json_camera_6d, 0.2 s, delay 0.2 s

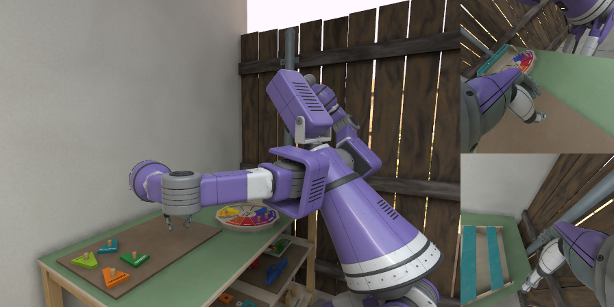R 351 -175 1405, 2 99 14, -21 -14 97, 96, tips 15 -12 123, 21 106 124, 4 106 125, -13 107 122. L -182 253 904, 3 99 13, -84 9 -53, 38, tips 15 -20 124, 23 -73 125, 6 -74 125, -10 -40 66. Base. Camera 469, -2 -99 -14
{"right": {"position": [0.351, -0.175, 1.405], "rotation": [-0.977, 0.049, -0.207, -0.212, -0.136, 0.968], "gripper": 0.096, "thumb": [0.015, -0.012, 0.123], "index": [0.021, 0.106, 0.124], "middle": [0.004, 0.106, 0.125], "ring": [-0.013, 0.107, 0.122]}, "left": {"position": [-0.182, 0.253, 0.904], "rotation": [0.538, 0.098, -0.837, -0.843, 0.094, -0.530], "gripper": 0.038, "thumb": [0.015, -0.020, 0.124], "index": [0.023, -0.073, 0.125], "middle": [0.006, -0.074, 0.125], "ring": [-0.010, -0.040, 0.066]}, "base": [0.000, 0.000, 0.000]}

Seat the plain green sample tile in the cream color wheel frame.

{"right": {"position": [0.350, -0.176, 1.405], "rotation": [-0.977, 0.050, -0.208, -0.213, -0.137, 0.968], "gripper": 0.096, "thumb": [0.015, -0.012, 0.123], "index": [0.021, 0.106, 0.124], "middle": [0.004, 0.106, 0.125], "ring": [-0.013, 0.107, 0.122]}, "left": {"position": [-0.273, 0.267, 0.844], "rotation": [0.551, 0.099, -0.829, -0.835, 0.089, -0.544], "gripper": 0.039, "thumb": [0.015, -0.021, 0.124], "index": [0.023, -0.073, 0.125], "middle": [0.006, -0.074, 0.125], "ring": [-0.010, -0.040, 0.065]}, "base": [0.000, 0.000, 0.000]}
